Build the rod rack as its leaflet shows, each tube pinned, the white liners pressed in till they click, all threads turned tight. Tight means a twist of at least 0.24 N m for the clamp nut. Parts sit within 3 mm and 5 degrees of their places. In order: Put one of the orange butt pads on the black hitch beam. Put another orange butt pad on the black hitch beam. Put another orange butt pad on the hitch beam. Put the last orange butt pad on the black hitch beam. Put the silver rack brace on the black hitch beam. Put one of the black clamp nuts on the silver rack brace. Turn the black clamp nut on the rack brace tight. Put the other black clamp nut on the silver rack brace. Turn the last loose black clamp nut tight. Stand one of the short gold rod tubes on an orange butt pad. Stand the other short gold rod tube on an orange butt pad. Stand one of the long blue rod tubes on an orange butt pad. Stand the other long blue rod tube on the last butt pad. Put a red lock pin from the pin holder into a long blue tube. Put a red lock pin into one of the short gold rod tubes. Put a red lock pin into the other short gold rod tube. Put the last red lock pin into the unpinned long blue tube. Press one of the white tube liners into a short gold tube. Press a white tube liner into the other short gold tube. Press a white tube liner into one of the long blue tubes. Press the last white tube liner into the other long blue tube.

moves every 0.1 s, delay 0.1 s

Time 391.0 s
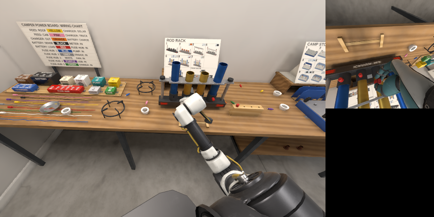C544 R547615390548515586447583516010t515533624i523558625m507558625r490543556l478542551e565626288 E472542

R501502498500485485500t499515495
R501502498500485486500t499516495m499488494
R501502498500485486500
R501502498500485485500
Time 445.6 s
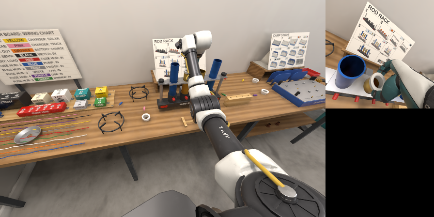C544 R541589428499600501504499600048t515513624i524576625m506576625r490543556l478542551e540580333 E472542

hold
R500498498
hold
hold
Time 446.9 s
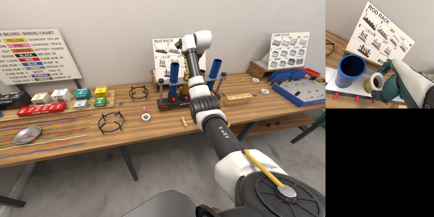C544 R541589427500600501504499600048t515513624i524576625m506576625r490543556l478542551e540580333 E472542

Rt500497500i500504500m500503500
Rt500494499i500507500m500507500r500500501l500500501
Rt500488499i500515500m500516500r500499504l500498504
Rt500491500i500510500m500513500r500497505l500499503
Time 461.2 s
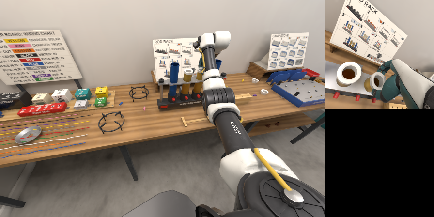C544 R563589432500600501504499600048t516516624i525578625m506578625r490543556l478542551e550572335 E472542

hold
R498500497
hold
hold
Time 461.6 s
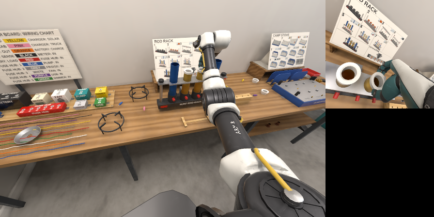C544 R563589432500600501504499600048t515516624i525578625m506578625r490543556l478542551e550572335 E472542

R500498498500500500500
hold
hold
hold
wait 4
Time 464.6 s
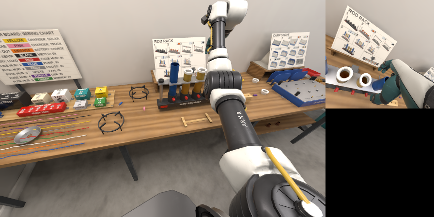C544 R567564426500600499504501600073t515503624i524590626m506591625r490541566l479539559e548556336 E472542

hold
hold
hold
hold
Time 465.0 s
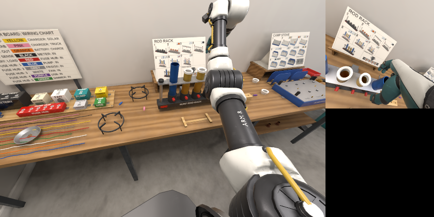C544 R567564426500600499504501600073t515503624i524590626m506591625r490541566l479539559e549555336 E472542

B501498499
B502493498
B504486496
B505479494
R503500500 B507472492
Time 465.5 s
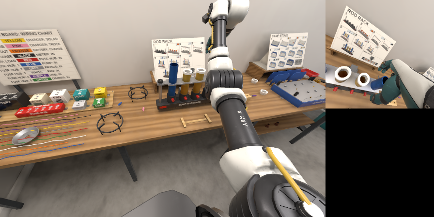C544 R567563426501600499504501600073t515503624i524590626m506591625r490541566l479539559e550555337 E472542

B509465490
B511459488
B513454486
B514448485
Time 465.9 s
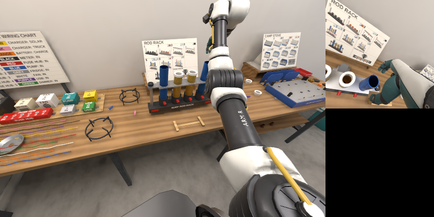C544 R568564426500600499504501600073t515503624i524590626m506591625r490541566l479539559e549555337 E472542

B515444484
B515440483
B516437481
B517436481
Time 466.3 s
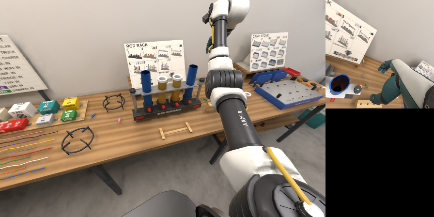C544 R567564426500600499504501600073t515503624i524590626m506591625r490541566l479539559e549555336 E472542

B517434481
B517433481
B517434481
B517434480
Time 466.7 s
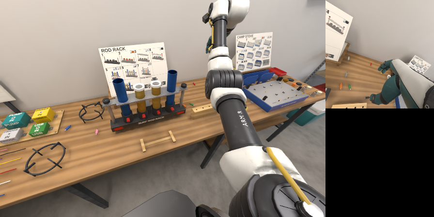C544 R567564426500600499504501600073t515503624i524590626m506591625r490541566l479539559e552555338 E472542

B517435481
B516438482
B516442483
B514446484
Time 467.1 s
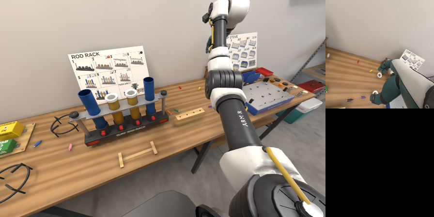C544 R567564426500600499504501600073t515503624i524590626m506591625r490541566l479539559e551555338 E472542

B513451485
B511456487
B510462489
B509468491
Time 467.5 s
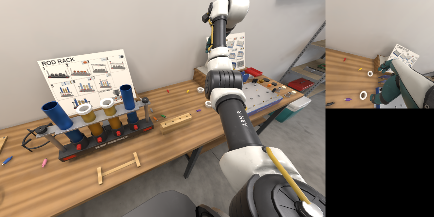C544 R566564425500600499504501600073t515503624i524590626m506591625r490541566l479539559e548556336 E472542

B507475493
B505482495
B503489497
hold
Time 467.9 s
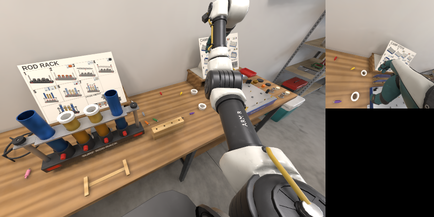C544 R566564425500600499504501600073t515503624i524590626m506591625r490541566l479539559e548556335 E472542

hold
hold
hold
hold
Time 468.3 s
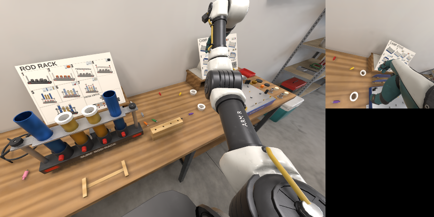C544 R566563426500600499504501600073t515503624i524590626m506591625r490541566l479539559e548556336 E472542

hold
hold
hold
hold
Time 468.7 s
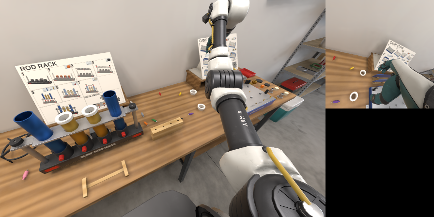C544 R567564426500600499504501600073t515503624i524590626m506591625r490541566l479539559e549555336 E472542

hold
hold
R502519496
R504541494
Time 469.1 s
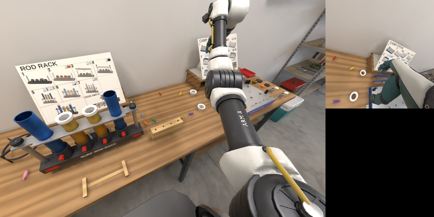C544 R567564426500600499504501600073t515503624i524590626m506591625r490541566l479539559e549555336 E472542

R506556493
R506555494
R506555494
R505555493
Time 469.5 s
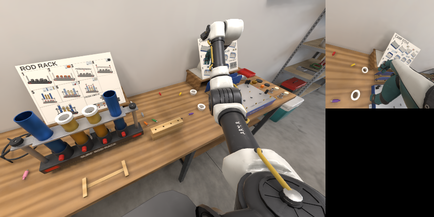C544 R569582424501600499504501600073t515503624i524590626m506591625r490541566l479539559e556573333 E472542

R505555493
R505555493501501500500
R506555494
R506555494
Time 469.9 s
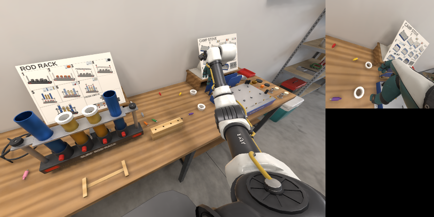C544 R571604423501600499504501600073t515503624i524590626m506591625r490541566l479539559e564588326 E472542

R505555494
R505554494
R505555494
R505551494
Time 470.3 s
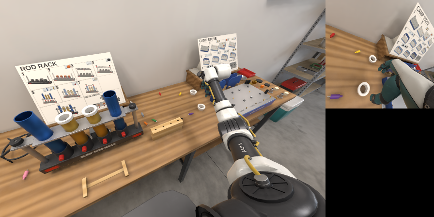C544 R573626421501600500504500600073t515503624i524590626m506591625r490541566l479539559e568597319 E472542

R502533495
R501513497
hold
hold
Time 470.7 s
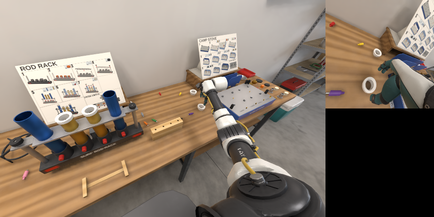C544 R575640420500600500504500600073t515503624i524590626m506591625r490541566l479539559e568601316 E472542

hold
R499517497
R499535496500500501500
R498543495
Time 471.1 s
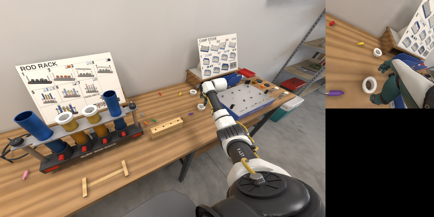C544 R575642420501600500504500600073t515503624i524590626m506591625r490541566l479539559e568601316 E472542

R499530498
R499515498
R499504498
hold
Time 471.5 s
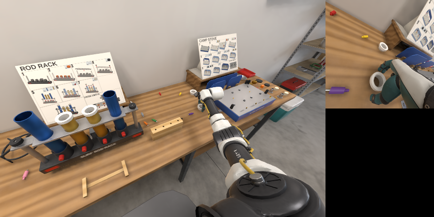C544 R574656419499600499504501600073t515503624i524590626m506591625r490541566l479539559e565604315 E472542

hold
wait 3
R500497499
hold
hold
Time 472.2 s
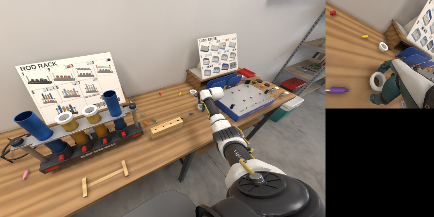C544 R575656419500600500504500600073t515503624i524590626m506591625r490541566l479539559e565604315 E472542

R499498499
hold
Rt500507500i500496500m500495500
hold
Ri500496500m500495500
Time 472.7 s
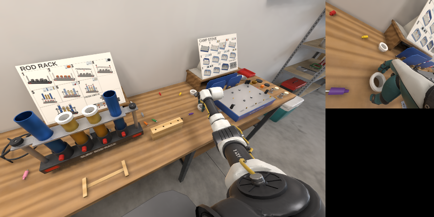C544 R574656420500600500504500600071t515504624i524590626m506590625r490541566l479539559e564604315 E472542

Rt500506500i500496500m500495500
Rt500505500i500496500m500495500
Ri500496500m500495500
Rt500504500i500495500m500495500
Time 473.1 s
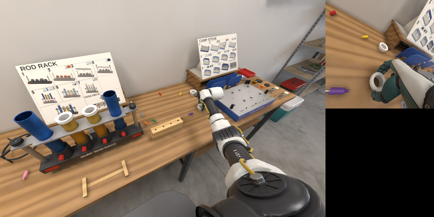C544 R574656420500600500504500600058t515511624i524585626m506584625r490541566l479539559e564604315 E472542

Rt500504500i500495500m500499500
Rt500499500i500495500
Ri500495500m500501500
Rt501507499i500497499m500496499
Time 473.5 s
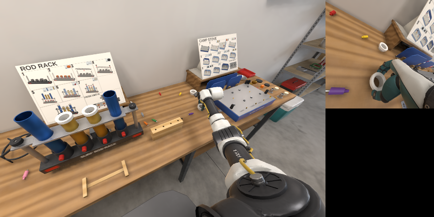C544 R574656420500600500504500600052t515514624i524580626m506581625r490541566l479539559e564604315 E472542

Rt502524497i499491499m500489498r500500498l500500498
Rt503537491i498485497m500483495r500500497
Rt503537490i498482497m500482495l501500497
R500495498t503537489i498480496m499480495r500500497
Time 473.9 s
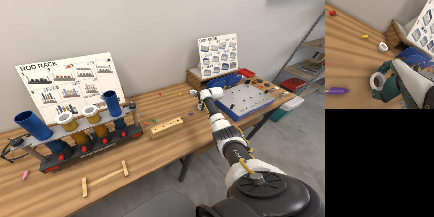C544 R574656420500600500504500600048t515516624i524579625m506580625r490541564l479539558e564604315 E472542

R500482498r500500497l501501498
R499466498l500500498
R496452499501501500500r500500497l500500498
R493448498500502500500
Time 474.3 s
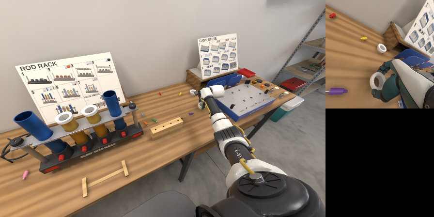C544 R575650419500600500505500600048t516516624i524578625m505579625r490541561l479540555e566603315 E472542

R489445499500504500500r500501497l500501498
R485443500500504500500
R483443501500504500500
R482443500500504500500t502537488r500501498l500501498
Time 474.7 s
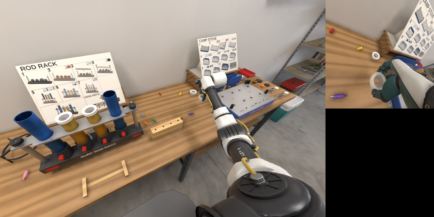C544 R572633420500600500508500600048t516516624i524578625m505579625r490541558l479540553e568600317 E472542

R482444500500504500500
R482443500500504500500
R481443500499505500500
R481443500499505500500
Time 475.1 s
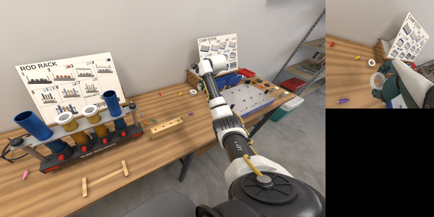C544 R564609420500600501514499599048t515516624i524578625m505580625r490542556l478541551e562595323 E472542

R481444500500504500500
R481444499500504500500
R481444499500504499500
R481443500500504499500
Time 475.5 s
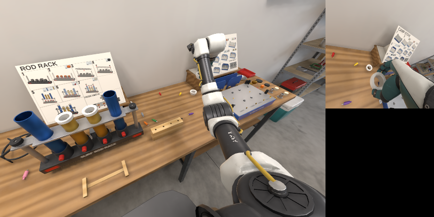C544 R558591421500600500519500598048t515516624i524578625m505580625r490542556l478542551e551584330 E472542

R481443500500504500500
R481443500500505500500
R481444499500505500500
R481447500500504499500
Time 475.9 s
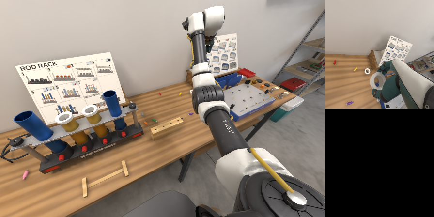C544 R550567421500600500526500597048t515516624i524578625m505580625r490542556l478542551e539568336 E472542

R487463499
hold
R500497498501500500500
Rt502536489m501480494r499501499
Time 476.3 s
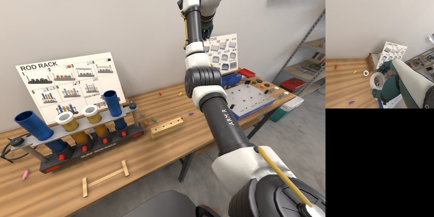C544 R545553422500600499529500596048t515516624i524578625m505580625r490542556l478542551e532554337 E472542

hold
hold
hold
hold
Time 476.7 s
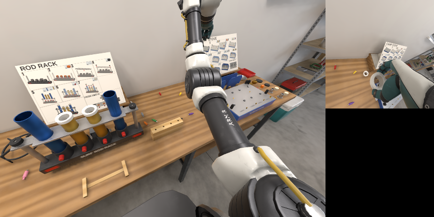C544 R545553422500600500529500596048t514516624i524578625m507580625r490543556l478542551e532555337 E472542

R499499498
R499499498
hold
hold
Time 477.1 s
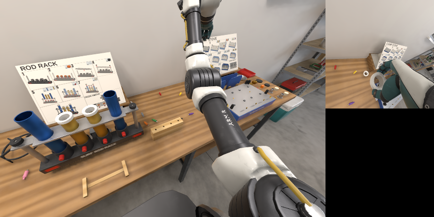C544 R545553422500600500529500596048t514516624i524578625m507580625r489543556l478542551e532555337 E472542

hold
B498504506
B493510516
R497497496 B488517529
B483523540
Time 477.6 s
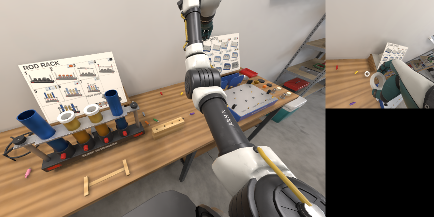C544 R545554421500600500529500596048t514516624i524578625m507580625r489543556l478542551e531555335 E472542

B478530551
B473535560
B470539568
B467542575
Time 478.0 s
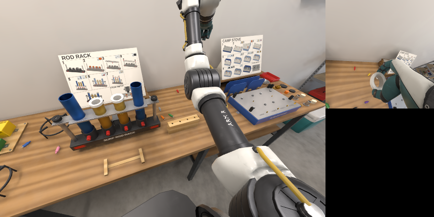C544 R545553421500600500529500596048t514516624i524578625m507580625r489543556l478542551e531555336 E472542

B464545580
B463546583
B462547584
Rt504537489 B464546581
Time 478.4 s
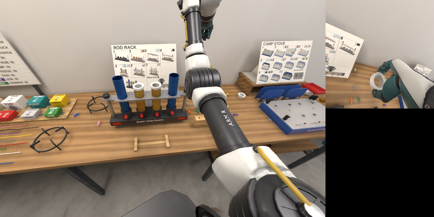C544 R545553421500600500529500596048t514516624i524578625m507580625r489543556l478542551e527555334 E472542

B465545579
B467542574
B470538567
B475533558
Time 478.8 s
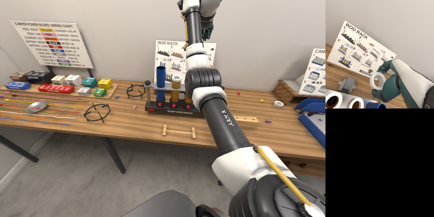C544 R546553422500600500529500596048t515516624i524578625m507580625r489543556l478542551e533555337 E472542

B479528549
B484522537
B489516526
B495508514
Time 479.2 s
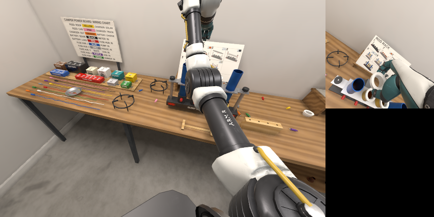C544 R546553422500600500529500596048t515516624i524578625m507580625r489543556l478542551e533555337 E472542

hold
hold
hold
hold
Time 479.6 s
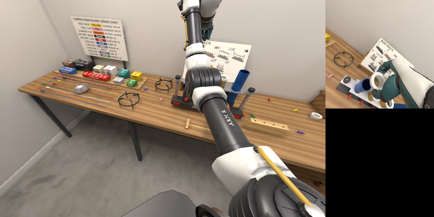C544 R546554422500600500529500596048t515516624i524578625m507580625r489543556l478542551e532555337 E472542

hold
hold
hold
hold
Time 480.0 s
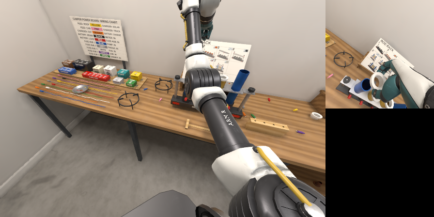C544 R545553421500600500529500596048t515516624i524578625m507580625r489543556l478542551e532555337 E472542

hold
hold
R499500498
R498511498
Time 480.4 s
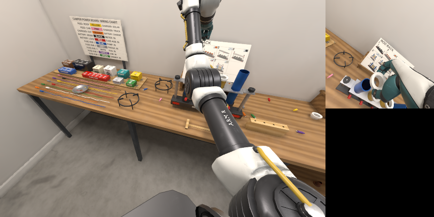C544 R545553422500600500529500596048t515516624i524578625m507580625r489543556l478542551e532555337 E472542

R498525500
R498534501
R498534501
R499525499
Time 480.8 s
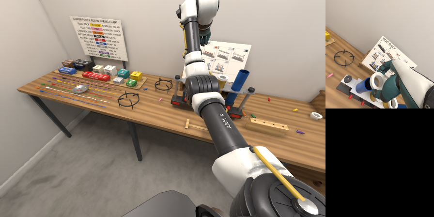C544 R545562422500600500529500596048t515516624i524578625m507580625r489543556l478542551e533563336 E472542

R499516498
R500509498
R499507498
R499503498
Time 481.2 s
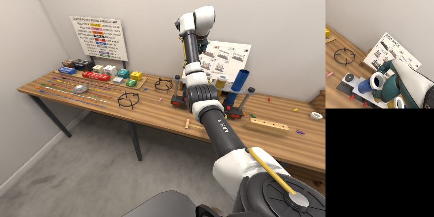C544 R544570422500600500529500596048t515516624i524578625m507580625r489543556l478542551e535570335 E472542

hold
hold
hold
R500499498
R500501498
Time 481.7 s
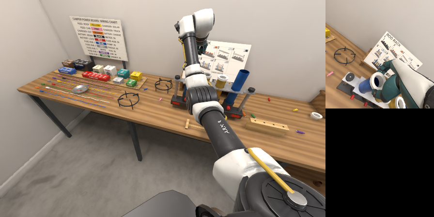C544 R544572422500600500529500596048t515516624i524578625m507580625r489543556l478542551e535571335 E472542

R500504498
R499504498
R499504498
R499504498
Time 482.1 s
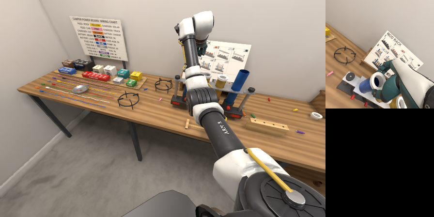C544 R544573422500600500529500596048t515516624i524578625m507580625r489543556l478542551e535573335 E472542

R500505498
R500507499
R500509499
R499511499
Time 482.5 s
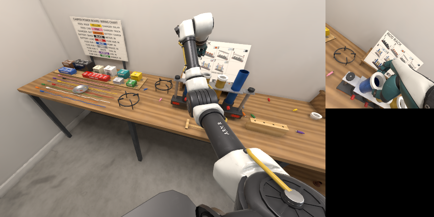C544 R544574423500600501529499596048t515516624i524578625m507580625r489543556l478542551e536574335 E472542

R499513499
R499515499
R499517499
R500499500500500500500
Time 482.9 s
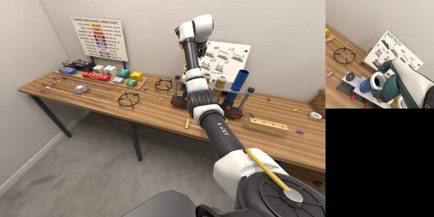C544 R545575423500600502530498595047t515516624i524578625m507579625r489543556l478542551e536575336 E472542

R499499500498500500500
hold
hold
hold
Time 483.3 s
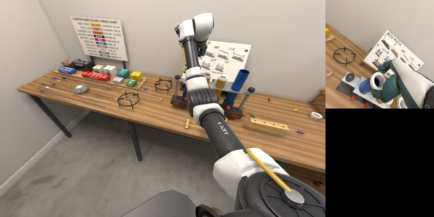C544 R544575423500600501530499595048t515516624i524578625m507579625r489543556l478542551e536573335 E472542

R499500497
hold
R500498499500500500500
hold
R499498498
